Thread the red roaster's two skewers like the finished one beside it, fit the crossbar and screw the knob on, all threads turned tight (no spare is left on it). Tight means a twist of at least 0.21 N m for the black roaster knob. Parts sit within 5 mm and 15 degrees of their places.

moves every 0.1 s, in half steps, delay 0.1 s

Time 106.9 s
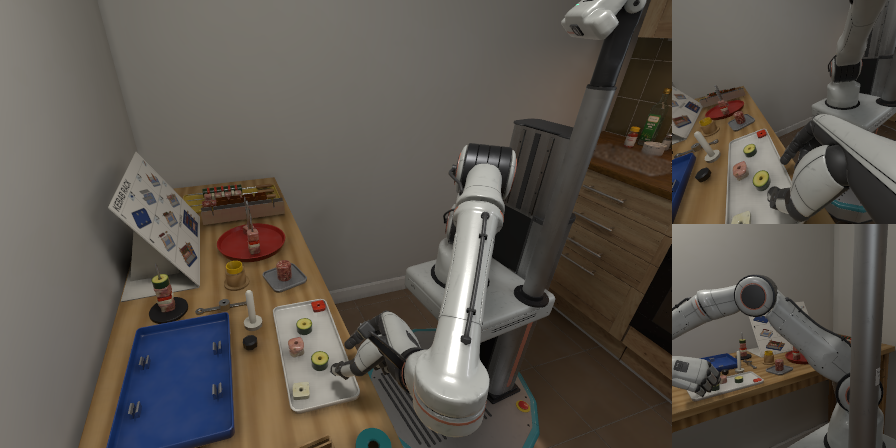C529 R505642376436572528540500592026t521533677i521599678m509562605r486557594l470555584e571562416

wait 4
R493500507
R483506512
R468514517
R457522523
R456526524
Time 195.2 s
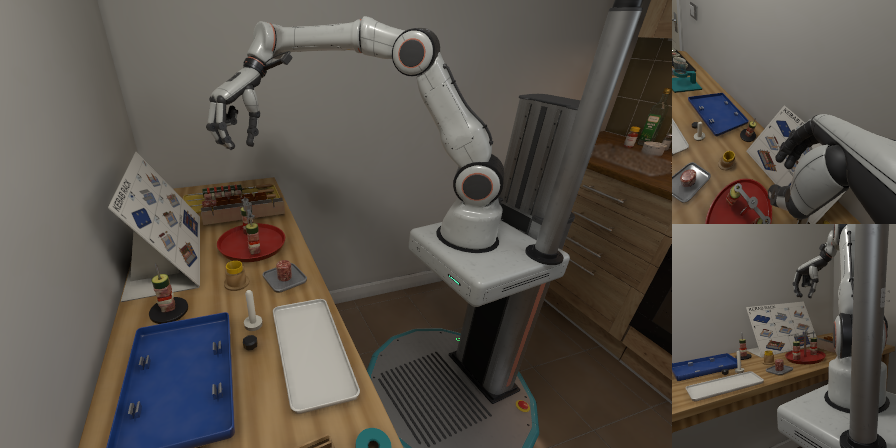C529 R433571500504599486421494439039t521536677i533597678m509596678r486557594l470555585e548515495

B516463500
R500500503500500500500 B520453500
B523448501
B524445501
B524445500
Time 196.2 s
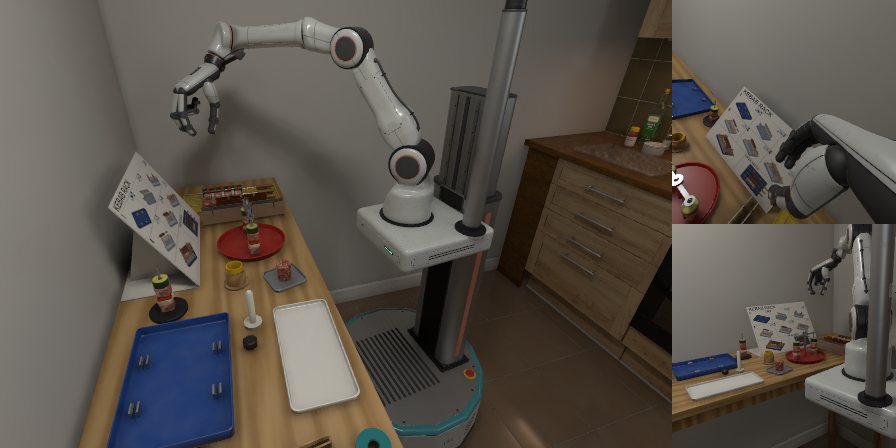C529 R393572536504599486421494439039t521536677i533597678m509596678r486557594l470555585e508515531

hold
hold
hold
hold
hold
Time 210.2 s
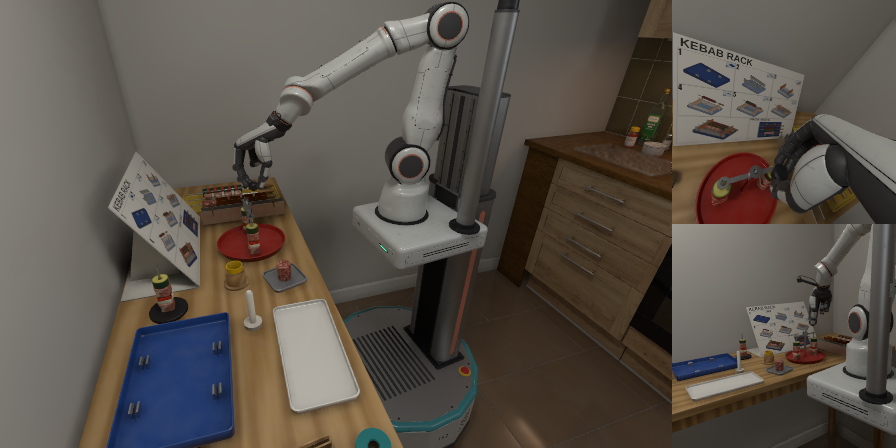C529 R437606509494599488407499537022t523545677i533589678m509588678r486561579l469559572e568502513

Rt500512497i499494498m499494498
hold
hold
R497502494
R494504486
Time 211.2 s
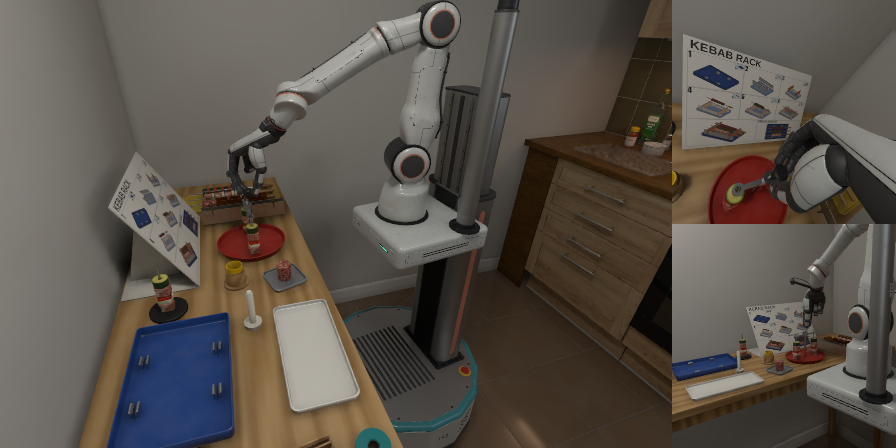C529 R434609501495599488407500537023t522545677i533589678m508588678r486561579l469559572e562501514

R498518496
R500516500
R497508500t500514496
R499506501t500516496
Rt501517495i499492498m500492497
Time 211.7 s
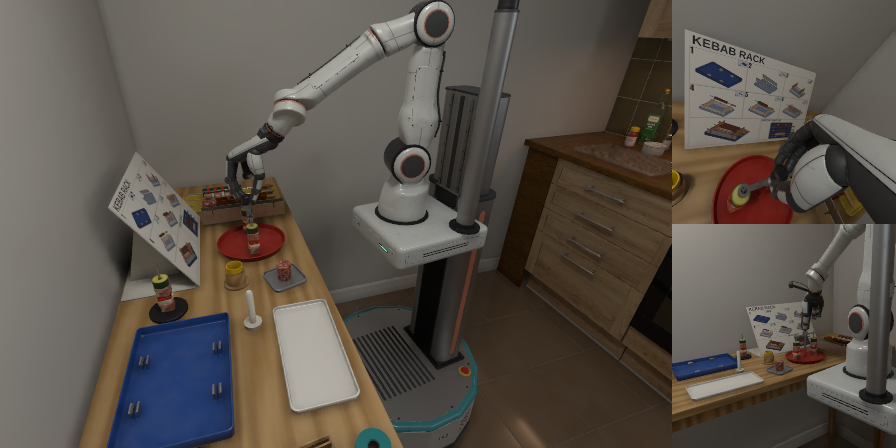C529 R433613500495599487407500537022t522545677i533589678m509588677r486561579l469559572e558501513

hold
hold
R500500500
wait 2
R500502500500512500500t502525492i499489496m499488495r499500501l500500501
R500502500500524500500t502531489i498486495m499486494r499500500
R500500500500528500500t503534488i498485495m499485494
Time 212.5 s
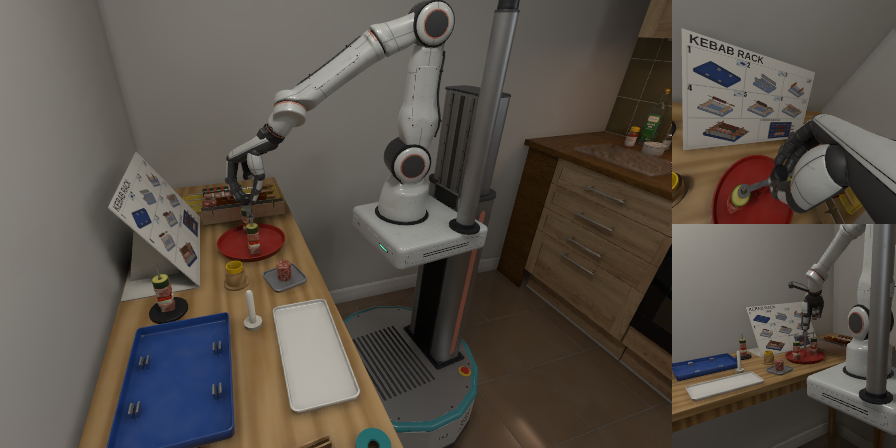C529 R433613500494599487408500540022t521545677i534588677m509588677r486561579l469559572e558501513

R500500500501530499500t504535487i497485495m500484493l501500500
R500500500501530499500
R501500501500528500500
R501500501500528500500
R499500501501526499500t503527491i498488496m499488495
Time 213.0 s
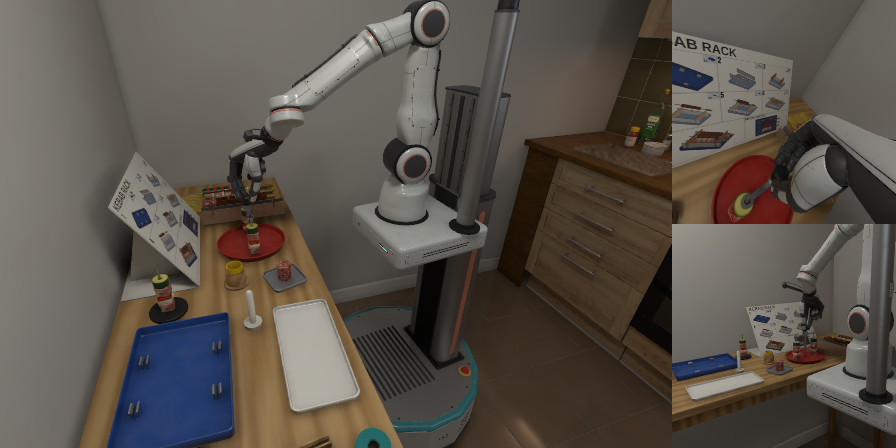C529 R433613500490599489424500565021t521545677i533588677m509587677r485561580l469559573e554500513

R499500501501518499500t501509498i499496499m500496499
Rt499500500i500501500m500501500l500500501
R500500503500500500500t500499500i500501500m500501500l500500501
Rt500499500i500502500m500502500l501500500
Rt500499499i500503500m500503500l501500500
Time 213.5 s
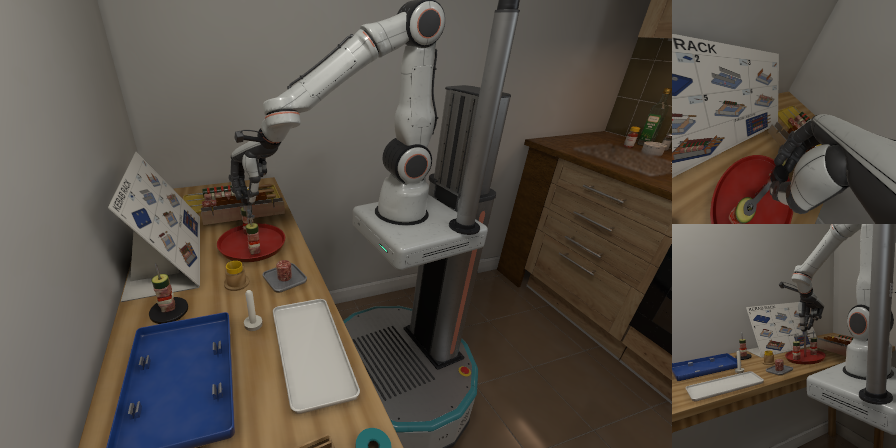C529 R433613500490599490431500573026t521542677i533589677m509589677r485561580l468559573e552500512

Rt500494499i500506500m500506500r500499502l501499501
Rt500493499i500506500m500506500r500498506l500499502
Rr500498505l501497505
Rt501499500r500498509l501498508
R500500500501500499500i500500501l501498507
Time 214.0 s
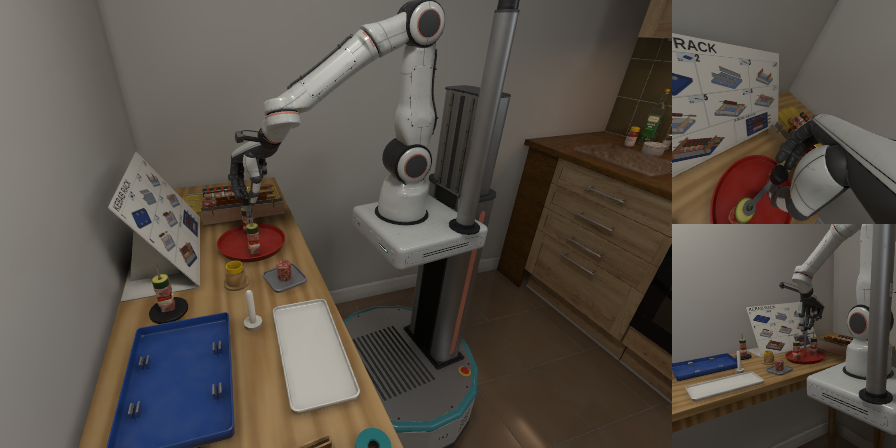C529 R433613500490599490431500573040t521535676i533596677m509596677r485559585l469557577e552500512

R499500499511500488500r500499506l501499505
R496498496519500480500m500501500l501500503
R496498496514500485500r500500502l501500502
hold
hold
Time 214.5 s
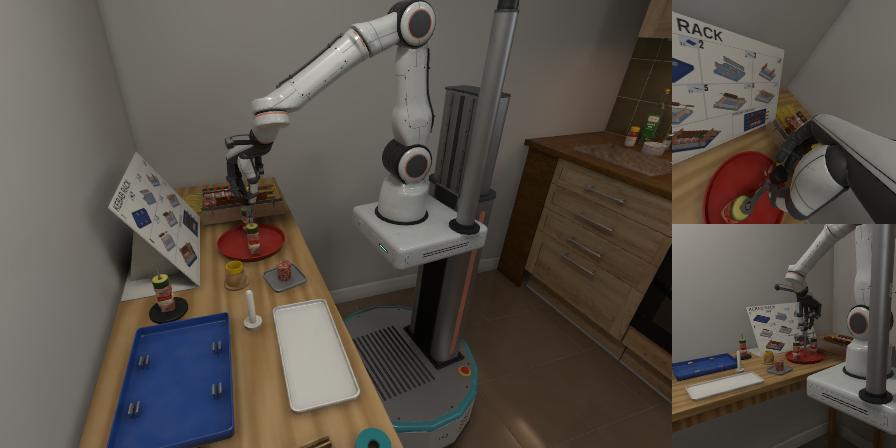C529 R432613500500600499432500573039t521536676i533596678m509597678r486557593l470556584e545501510

R501500501500500500500
hold
hold
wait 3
R500496497500502500500
R498494496500504500500t500502500i500496499m500498500
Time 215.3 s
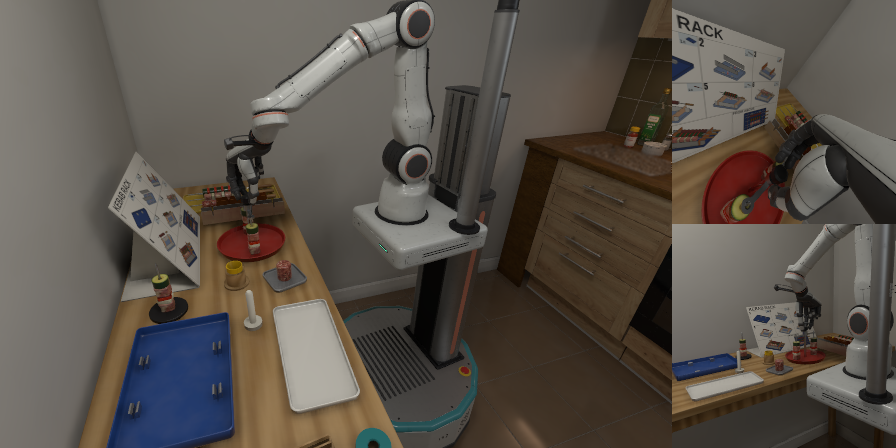C529 R433613500500600500432500573039t521536676i533596678m509597678r486557593l470555584e545501510

R498496496500504500500t500504500i500494499m500496500
Ri500495500m500496500
Rt500503500i500497500m500496500
Rt500503500i500496500m500496500
Ri500496500m500496500
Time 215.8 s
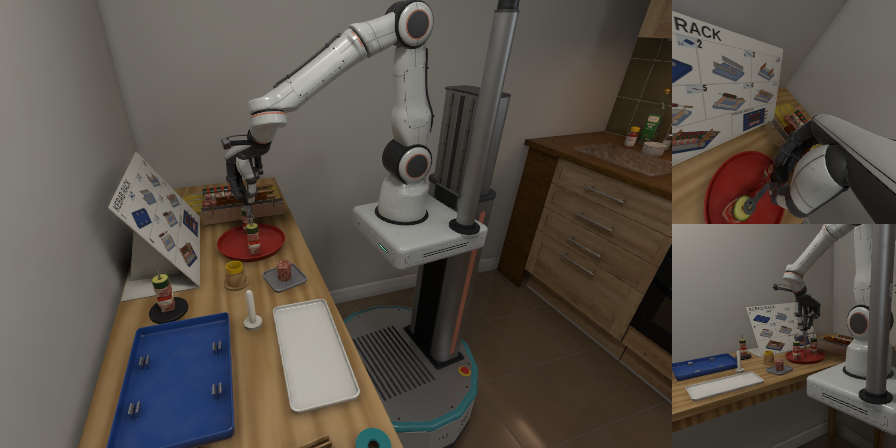C529 R432613499500600500433500575030t522540676i533590678m509592678r486557593l470555584e544501509

Rt500503500i500496500m500501500
Rt500503500i500501500m500501500
Rt500499500i500499500m500499500
Rt501511497i499493498m500493498r500500498l500500498
Rt502524492i498486495m499487495r500500496l501500496
Rt502526492i498486496m499487495r500500496l501501496
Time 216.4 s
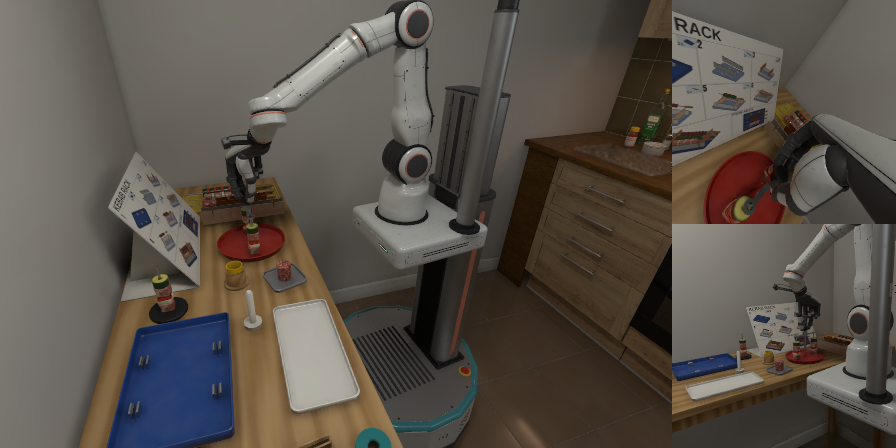C529 R432613499500600500433500574022t522544676i533586678m509589677r486557591l470555582e544501509

R501498501500508500500t502523493i498488496r500500496l501501496
R501498501500542500500m500489496r500501496l501501496
R501498501501580499500r500501496
R501498501501598499500t502524492i498487496m500488495r500501496l500501497
R501498501501602499500t502527490i498486495m499486494r500501496l500501497
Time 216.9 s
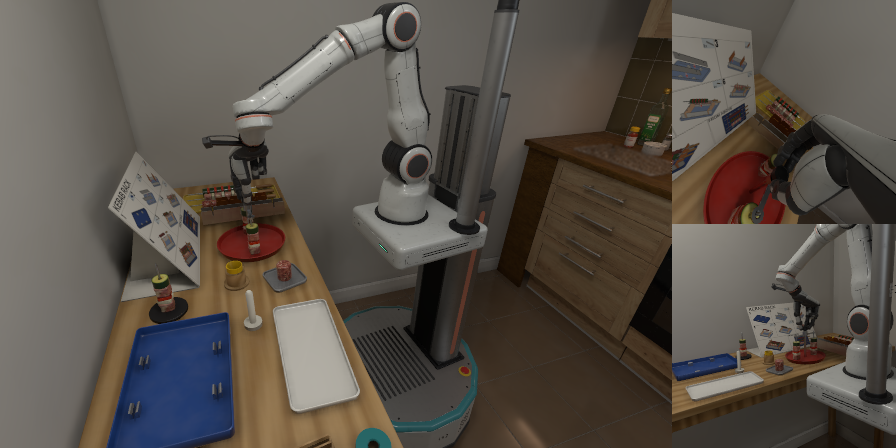C529 R432613499499600500478500597022t522545676i534586678m509589678r486558585l470557577e531504504

R503498500501600499500t503531489i497484495m499485494r500501496l500501497
R503498500500600497500t503532488i497483494m499484493r500501497l500501497
R503498500499600499500r500501497l500501498
R504498498499598499500r499502498
R504498498499598499500
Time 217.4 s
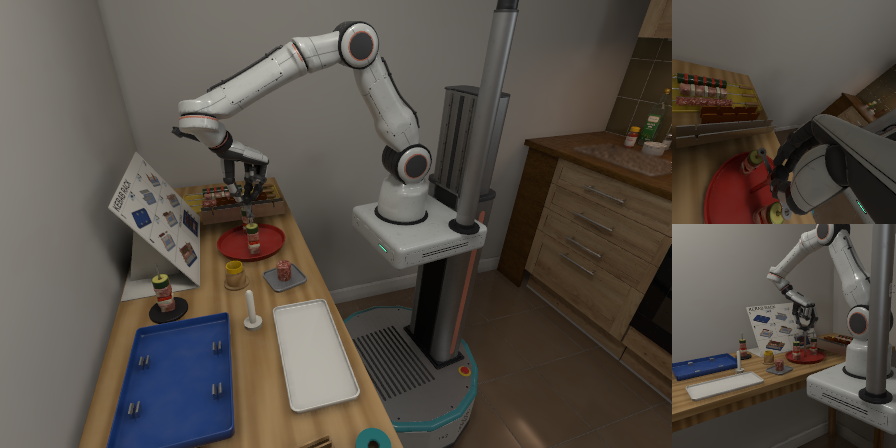C529 R432613500499600501567500574021t522546676i535587678m508589678r486560580l469559573e507514499

R504498498497600497500
R503498497496600499500
R504498496497600500500
R504498496497598500500
R503496494497592500500t500523492i497486495m500488495
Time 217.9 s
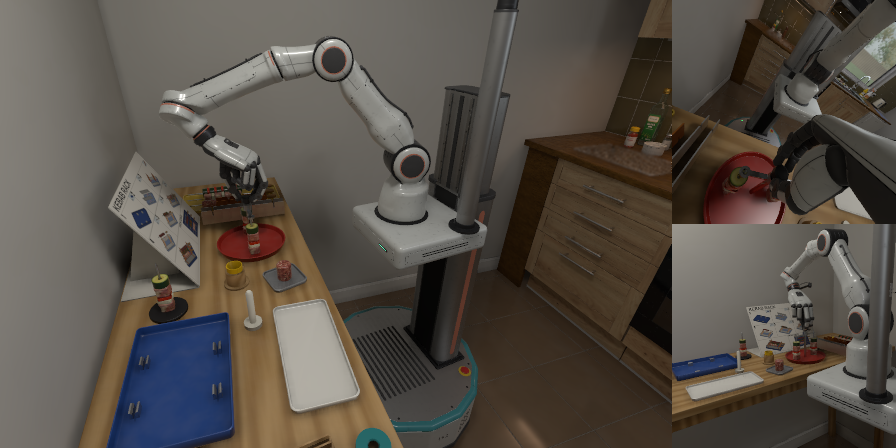C529 R432613500500600502599500487021t524546676i535587678m508588677r485560580l469559572e497520507

R503496494496556502500t500508498i499495499m500496499
R503496494496518502500t499500500i500501500m500501500
Rt499499500m500502500
Rt499499500i500502500m500503500
Rt499499499i500502499m500503500
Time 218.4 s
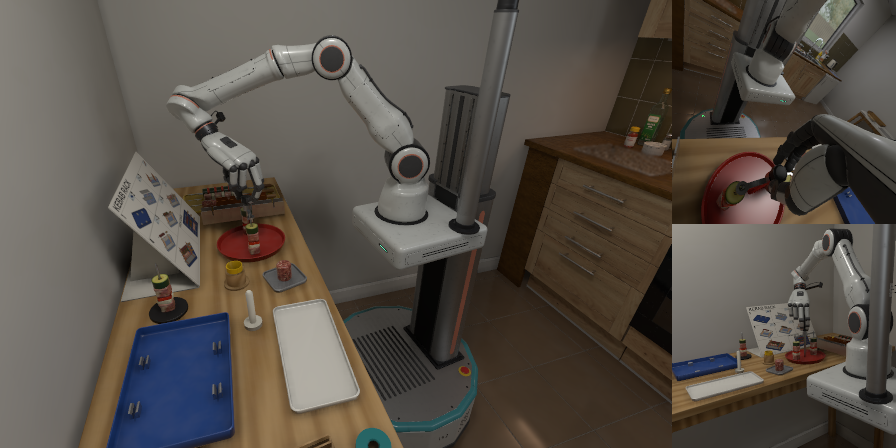C529 R432613500501600500593499462025t524543676i535589679m509590678r485560580l469559572e497520510

Rt499495499i499506499m500505500r500499502l500499502
Rt498493500i499508499m500505500r501496504l501497504
Rt498494501i499506500r500498508l501497507
Rt499498501i499502500r500499506l501499505
R504498501500494500500t499497500i499503500m500504500r500500504l501500503
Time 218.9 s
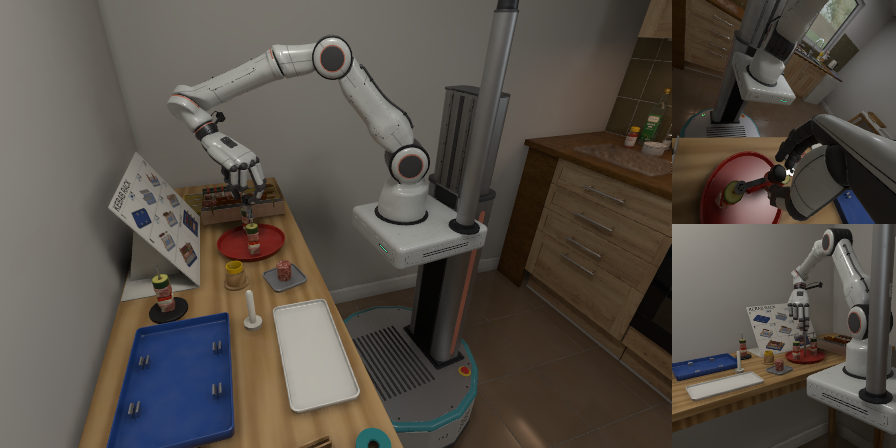C529 R432613499501600500593499463040t522536676i534598678m509596678r486557586l469556578e497520510

R504500501499456501500t500495500i500505500m500506500r500500503l501500502
R503500500499418501500r500500503l500500502
R501498499501400501500r500500503l500500502
R503498500503396500500t500499500r500500503l500500503
R503498500503396500500r500500503
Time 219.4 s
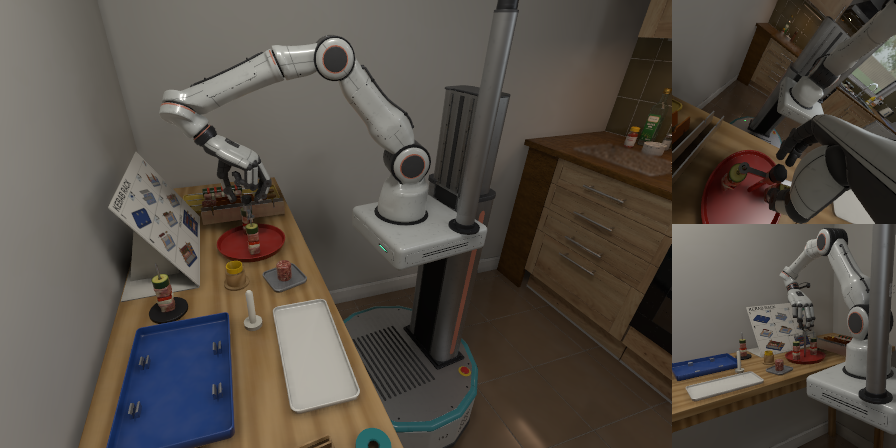C529 R432613499499600499597501523050t522531676i534602678m509602678r486557591l469556582e498520504

R501500501503398500500l501500502
R501498501503398500500
R503498500501396501500
R503498500501396501500
R503496503501398501500t500502500i500499500m500498500
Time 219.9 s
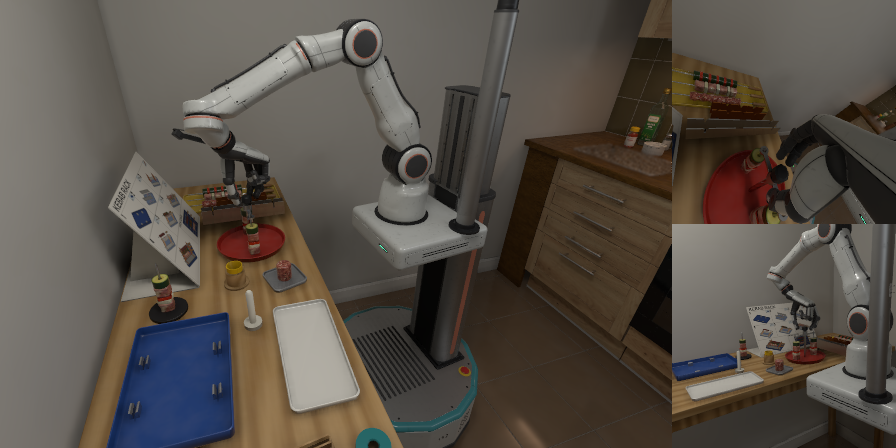C529 R432613499500600499525501597050t522531676i534603678m509602678r486557594l470556584e518509499

R501496501500398500500t500504500i500496500m500495500
R503498503500398500500
R504498501500400503500t500504500i500496500m500496500
R503498500499402504500i499499500
R503498500499412501500t499499500
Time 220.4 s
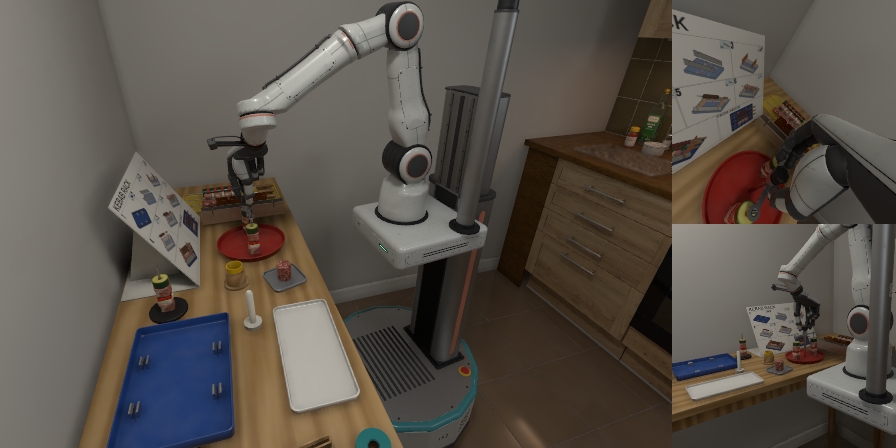C529 R432613499501600500435500576040t522536676i534598678m509597678r486557594l470556584e543501509

R503498500499422501500t500504499i500498500m500497499
R503498500497434503500t501516497i500492499m500492498r500500496l500500497
R503496503497462503500t500501500i501500500m500499500r499500500l500499500
R500496503499488504500t500508498i499497499m500498499r500500498l500500498
Rt499492502i500503501m500505502r500500502l500500502
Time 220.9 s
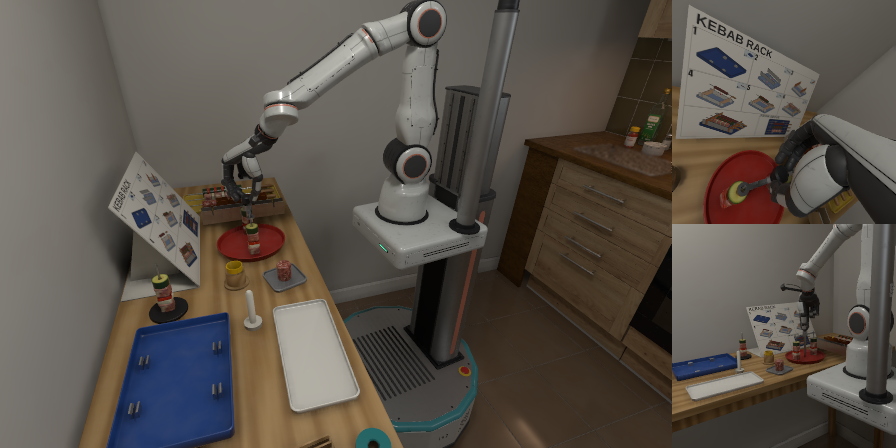C529 R432613499500600500407500537031t522542675i534595677m509593677r486557592l469555583e554500513

Rm500504501
Rt499492502
Rt500498500
Rt500501500l501500500
hold
Rt500501500
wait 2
R504500498499498499500
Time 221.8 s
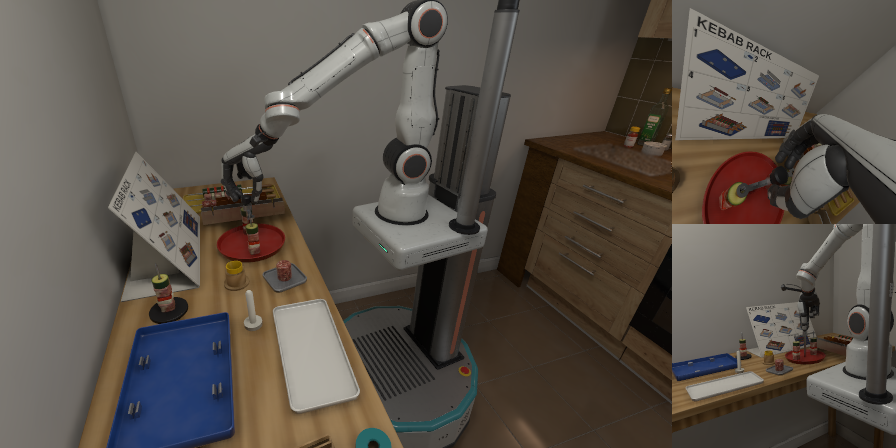C529 R432613499500600500407500537039t521536677i533596678m509597678r486557594l470556584e554500513

R506500497t500504500i500497500m500497500
Rt500506500i500495500m500495500
Rt500506500i500495500
Rt500506500i500495500m500495500
Rt500505500i500495500m501500500
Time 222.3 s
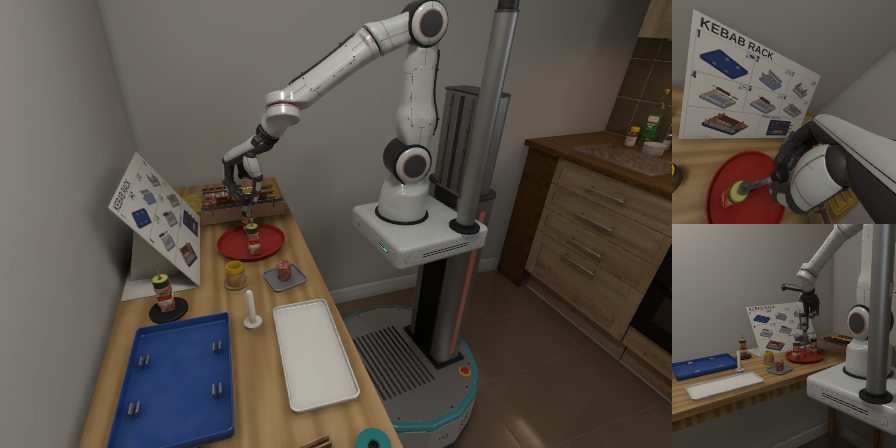C529 R433613499500600500407500536028t522542677i533591678m509592678r486557594l470556584e554500513

Rt500505500i500495500m500501500
Rt500506498i500497499m500496499
Rt501519494i499492497m499489496r500501497l500501497
R501500501500504500500t502526491i498488496m499486495r500500496l501500496
R501500501501532499500i498488496r500500496l501501496
R500498500501562499500i498488496m500487495r500500496l501501496
